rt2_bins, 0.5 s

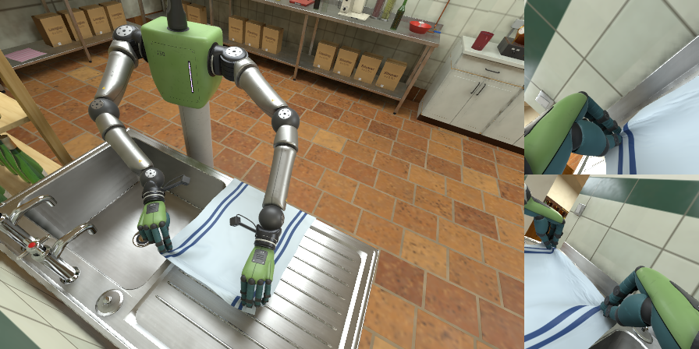R 712 241 351, 52 41 -75, 68 32 66, 0, tips 14 42 125, 23 46 124, 6 54 126, -10 43 56, -22 42 51. L 790 508 358, 61 8 -79, -79 9 -60, 0, tips 14 -38 125, 21 -50 125, 4 -50 126, -12 -46 122, -28 -49 109. Camera 980 527 1041, -68 -10 -73, -24 97 10

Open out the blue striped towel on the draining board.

0 154 119 110 126 119 126 255 128 124 130 129 130 128 128 130 129 128 129 127 128 128 128 156 120 111 127 119 134 255 128 128 128 128 128 128 128 128 128 128 128 128 128 128 128
